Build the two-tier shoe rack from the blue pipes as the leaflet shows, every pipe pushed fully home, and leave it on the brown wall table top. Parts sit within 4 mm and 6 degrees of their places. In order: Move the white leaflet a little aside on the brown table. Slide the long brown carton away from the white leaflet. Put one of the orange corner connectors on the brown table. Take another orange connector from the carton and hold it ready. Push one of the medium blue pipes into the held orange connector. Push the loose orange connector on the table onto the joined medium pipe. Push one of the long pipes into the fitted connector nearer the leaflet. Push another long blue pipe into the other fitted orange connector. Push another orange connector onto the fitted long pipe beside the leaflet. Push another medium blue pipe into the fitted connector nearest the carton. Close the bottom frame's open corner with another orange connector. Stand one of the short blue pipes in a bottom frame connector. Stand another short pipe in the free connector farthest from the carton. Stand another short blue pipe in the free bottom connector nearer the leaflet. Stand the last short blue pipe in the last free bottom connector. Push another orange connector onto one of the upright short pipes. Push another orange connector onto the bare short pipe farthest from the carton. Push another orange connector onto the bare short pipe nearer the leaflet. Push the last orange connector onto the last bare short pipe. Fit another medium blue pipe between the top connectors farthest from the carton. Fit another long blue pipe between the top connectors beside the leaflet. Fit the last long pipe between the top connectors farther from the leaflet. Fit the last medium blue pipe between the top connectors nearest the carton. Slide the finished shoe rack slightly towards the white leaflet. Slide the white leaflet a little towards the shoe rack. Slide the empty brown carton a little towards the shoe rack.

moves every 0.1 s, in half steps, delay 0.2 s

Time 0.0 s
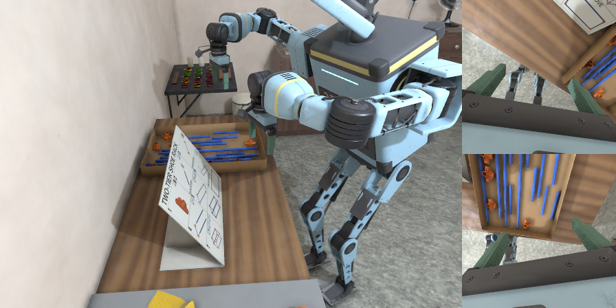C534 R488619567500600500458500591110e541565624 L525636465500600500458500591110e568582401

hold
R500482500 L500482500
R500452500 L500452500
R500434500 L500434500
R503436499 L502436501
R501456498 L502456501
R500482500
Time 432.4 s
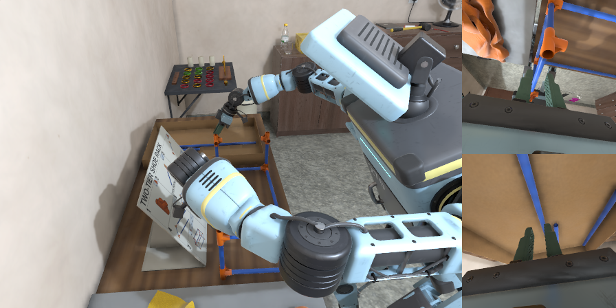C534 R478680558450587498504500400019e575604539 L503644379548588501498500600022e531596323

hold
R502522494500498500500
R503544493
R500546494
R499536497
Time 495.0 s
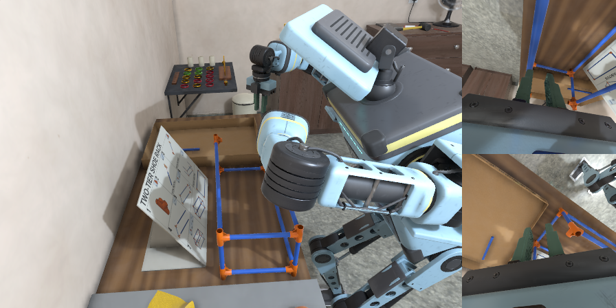C534 R528633529499600500574501433023e589598574 L532644456497586551400500494022e525579355

B508465499
B508464499
B509463500
B510463500
B510462499
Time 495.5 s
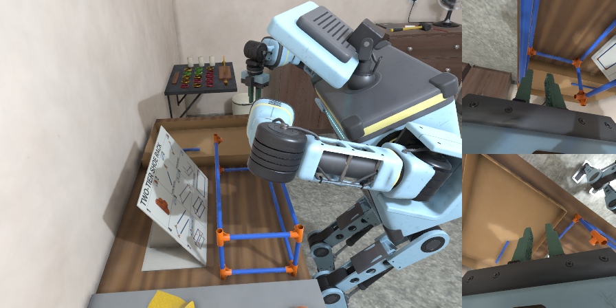C534 R524632546499600500574501433023e585598589 L528644473497586551400500494022e521579370

B509461499
B509461499
B510461500
B510460500
B510460499
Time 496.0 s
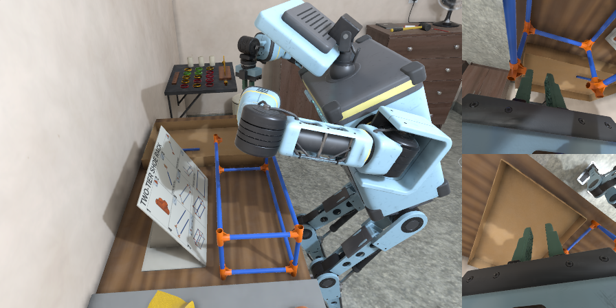C534 R519632568499600500574501433023e580598611 L522644495497586551400500494022e516579392

B510461499
B509461499
B509461500
B509462500
B509463500
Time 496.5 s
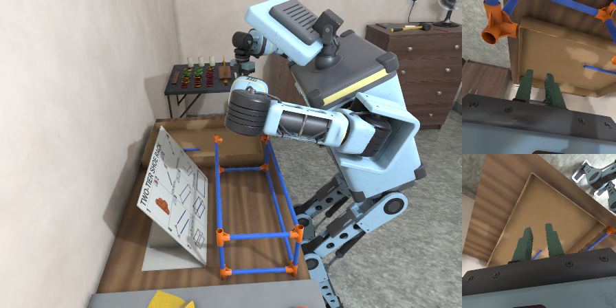C534 R512632592499600500574501433023e574598637 L516644519497586551400500495022e509579418

B509464499
B509465499
B509466499
B508468500
B507469500
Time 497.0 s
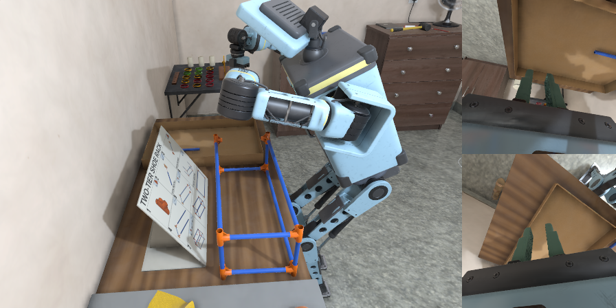C534 R507632612499600500574501433023e569598657 L511644539497586551400500495022e503579438

B507470500
B507472499
B507474499
B506476500
B505478500
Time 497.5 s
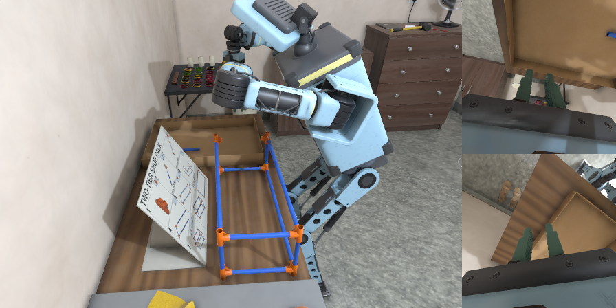C534 R503633629499600500574501432023e565598673 L507644556497586551400500495022e499579454

B505480500
B505482500
B504484500
B503486499
B503488499
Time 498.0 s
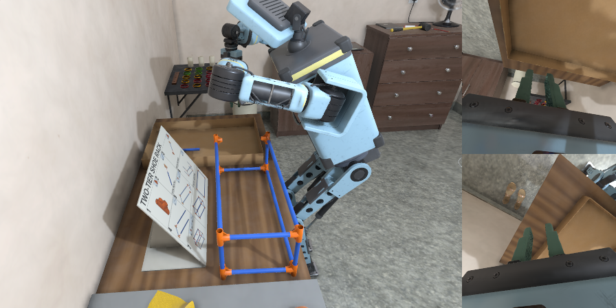C534 R500633640499600500574501433023e562598684 L504644567497586551400500495022e496579465

B502491500
B502494500
B501496500
hold
hold
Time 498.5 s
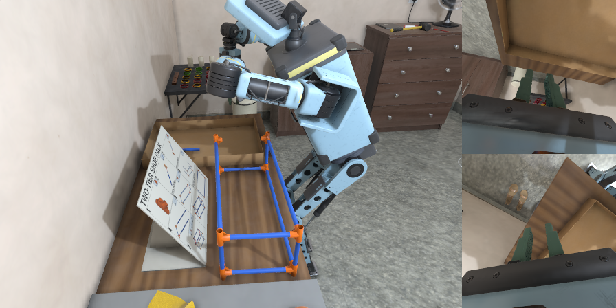C534 R499633646499600500574501432023e561598688 L502644572498586551400500495022e495579470

hold
R500500500
hold
hold
hold
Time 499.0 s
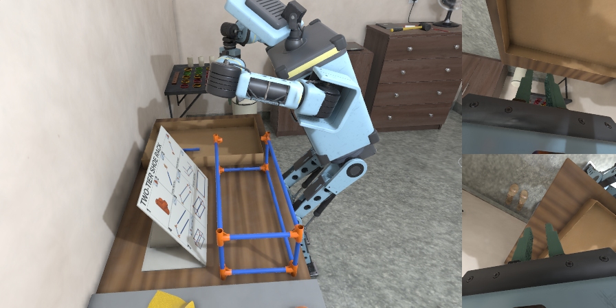C534 R499632646499600500574501432023e561598688 L502644573497586551400500495022e495579470

L475512488493514512497
L449526476484530524500
L429536466479542533500
L418542462475550537500
L415542460471554536500
L415542460470554533500e498504512
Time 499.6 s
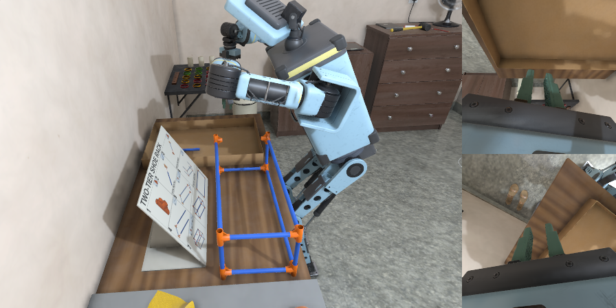C534 R499633646499600500574501432023e561598688 L490650567492591541404481521019e494581470

L415542460469554531500
L415542460467556530500
L415542459466556527500
L415542459465556525500
L415540460463558522500
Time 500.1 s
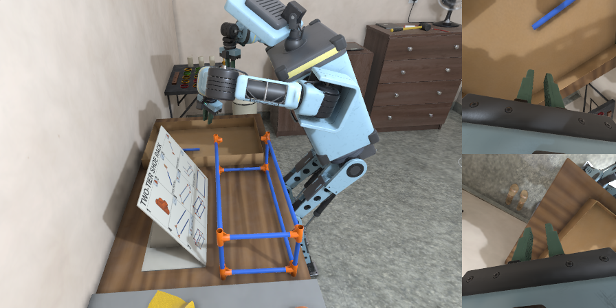C534 R499632646499600500574501432023e561598688 L467662556480596521437471572019e493585473

L416540461462556520500
L422540463464550516500e496516537
L433542468467544513500e496520537
L458544482479528509500e496526526
L486546492492512503500e496532511
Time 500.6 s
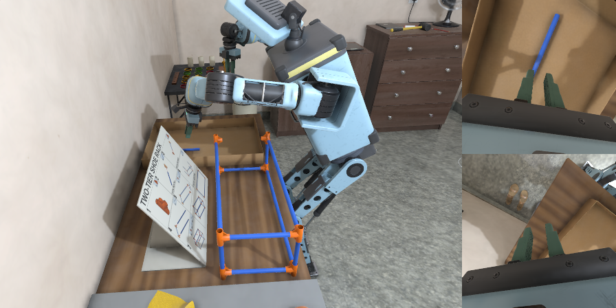C534 R499632646499600501574501432023e561598688 L444674545469595502486494599019e492590482

L496526499
hold
hold
hold
hold
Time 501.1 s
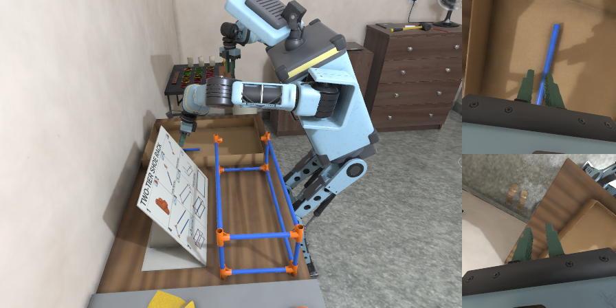C534 R499632646499600500574501432023e561598688 L440681544466594499495500600019e491595483

L499520514
L498540527497498501500
L498544523
L498534512
L499532502
L500528500
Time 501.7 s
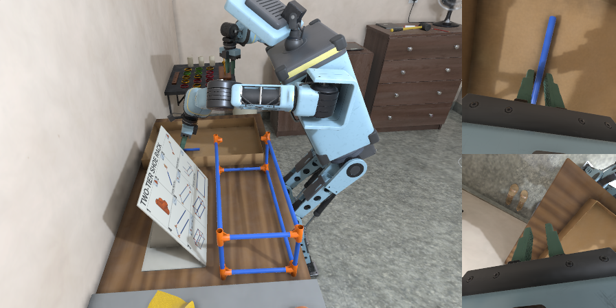C534 R499633646499600500574501432023e561598688 L440688548466594497495501600019e491600489

L500518500
L500510500500500500481
hold
hold
hold
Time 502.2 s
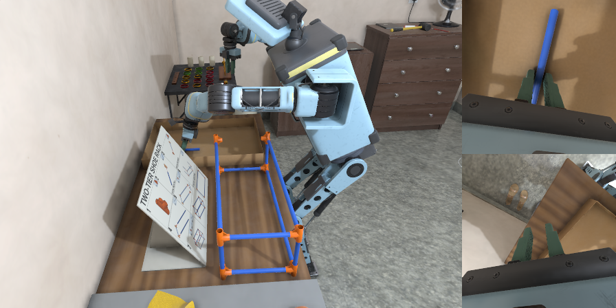C534 R500632646499600500574501432023e561598688 L440692548465594498494500600012e492604490

L501510498
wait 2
L501490498
L501470498
L500452500
L502448501
L500444500
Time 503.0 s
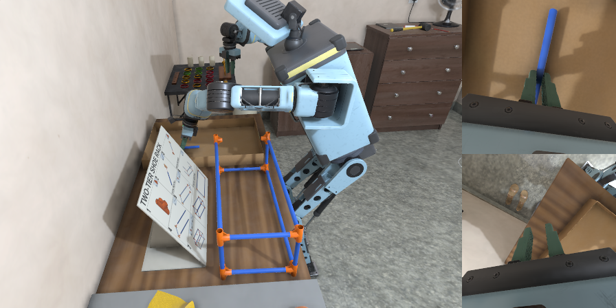C534 R499632646499600500574501432023e561598688 L440687548466594498494501600011e491600489

L500444500
L500448500
L500452500
L500472500
hold
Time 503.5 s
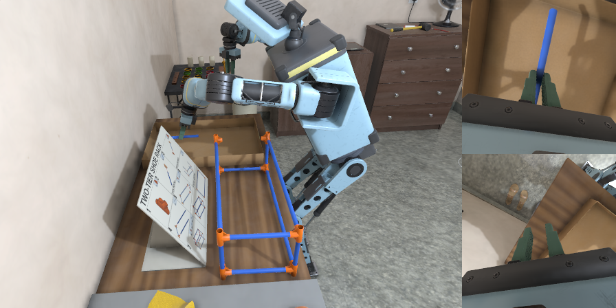C534 R499632646499600500574501432023e561598688 L440672548466594497494501600011e492591486

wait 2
L500500500
B499502500
B495508500
B489515500
B484522500
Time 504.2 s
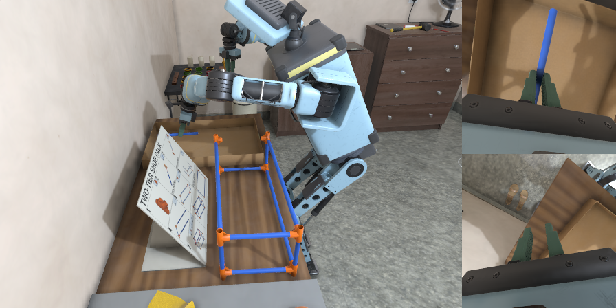C534 R499633645499600500574501432023e562598687 L440671548466594497494501600011e493591485

B480528500
B478531500
B478531500
B479529500
B481525500
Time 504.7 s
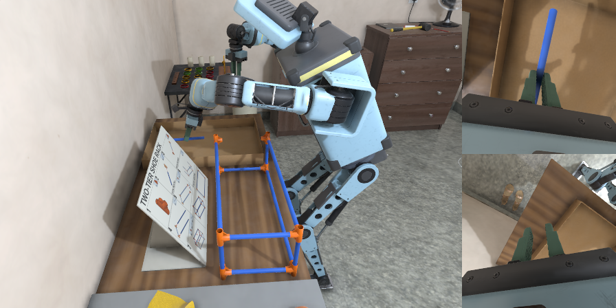C534 R510632631499600500574501432023e573598672 L450671534466594497494501600011e504591470

B486519500
B491512500
B497505500
hold
hold
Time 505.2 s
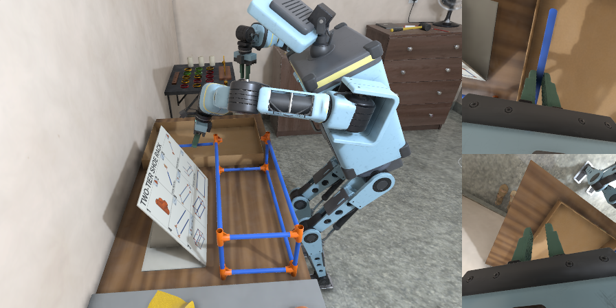C534 R518632620499600501574501432023e580598663 L459671522466594498494500600011e511591460

hold
hold
hold
hold
hold
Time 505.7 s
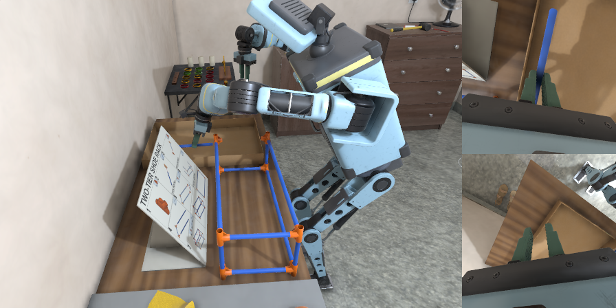C534 R518632621499600500574501432023e579598663 L458671523466594497494501600011e510591461

R492500471500490500500 L529488498500496500500
R483500438500478500500 L560474495500492500500
R478502414500468500500 L578462492500492500500
R473502404500464500500 L589460492501490498500
R471502399500462500500 L597458494501488498500
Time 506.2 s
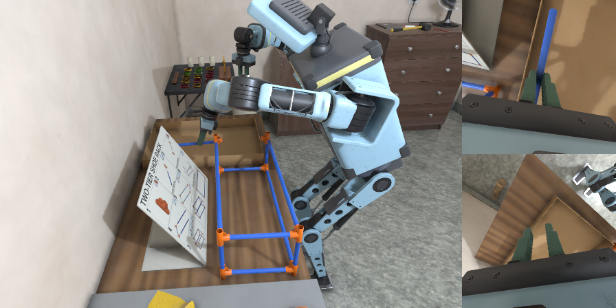C534 R514633609499600500583501444023e570595661 L469666522465594496490500600011e511584457

R471502399500462500500e408468456 L597456493498488499500e517446494
R471502399500462500500e411468448 L597456493498488499500e519446496
R473500399500462500500e414474441 L598458491501488498500e519452496
R473502397498462499500e418480436 L597458493501488498500
R471502397498462499500 L597458493500486500500
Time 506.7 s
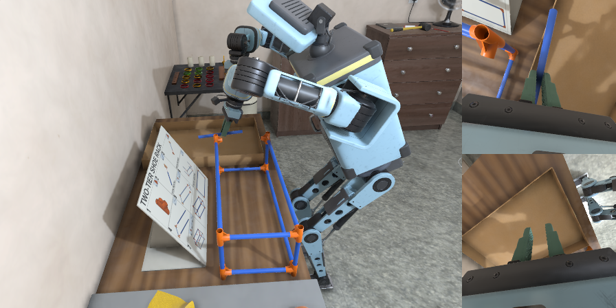C534 R506633581499600501597501478023e544587648 L496654520466594493479500598011e516570454

R471502399500462500500 L595464494500488500500
R473502399499464502500 L582478493499490497500
R473502399499464502500 L551508496
R471502399500462500500e445490410 L522534500
R469502398500462500500 L504530500500498500500
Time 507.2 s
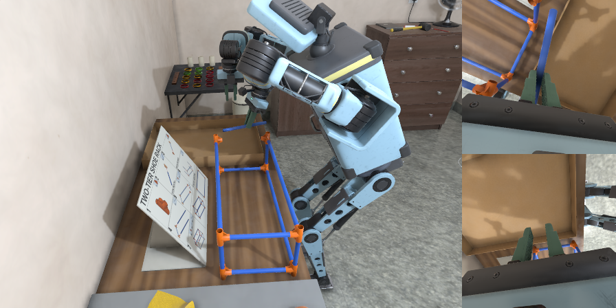C534 R499634556500600501600500510023e527585630 L517647518467594490470500595011e520562455

R471502399497462501500
R473500399497462501500
R472502401499462502500
R471502399500462500500
R471502399500464500500
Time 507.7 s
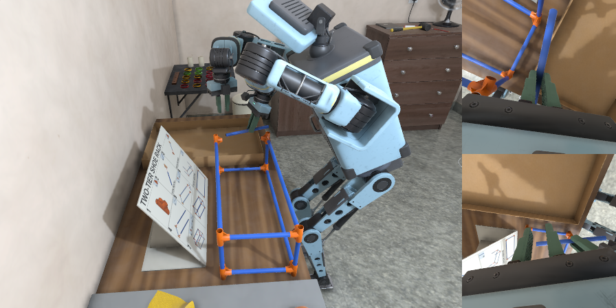C534 R490634525500600500587500549023e512585599 L518651518467594489469500595011e519564458

R473506404499466502500e493502401
R475512415497468501500
R484526447499478502500
R491538479
R495528496
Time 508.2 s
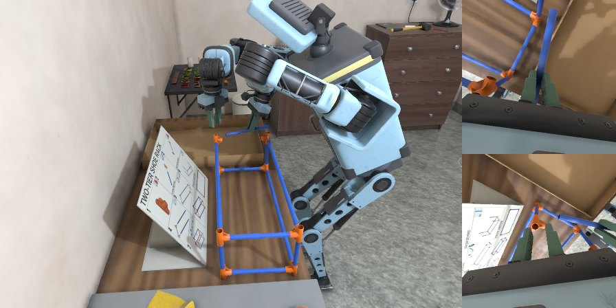C534 R484636502501600500570499571023e510586576 L518651518467594489469500595011e519564458

hold
hold
hold
R501512503498498499500
R503526503498496499500 L499500497
R503530503 L498500482500502500500
